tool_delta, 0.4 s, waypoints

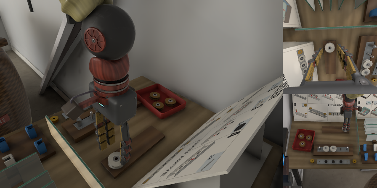R -47 353 280, 0 100 1, -71 -1 71, 57. Camera 418, 3 56 83, 100 -5 0

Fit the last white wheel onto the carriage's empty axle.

R498500530501500500500
